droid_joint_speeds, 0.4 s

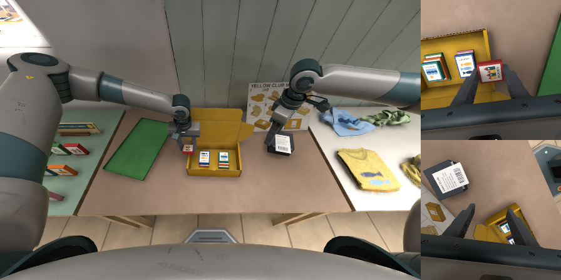R joints 91 52 -93 122 89 -88 22, 509 -255 1070, 0 0 -100, -75 67 0, 72. L joints 92 27 -116 110 83 -66 83, 535 109 942, 0 1 -100, 3 100 1, 53. Torso joints 829. Base. Head 0 53. Camera 131 -1 1545, 60 0 -80, 0 -100 0

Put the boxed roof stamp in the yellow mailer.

[0.01, -0.01, 0.00, 0.00, 0.01, -0.01, 0.01, 0.44, -0.24, -0.31, -0.04, -0.31, -0.13, 0.09, 0.09, 0.66, -0.004, 0.000, 0.000, 0.000, 0.00, 0.00]
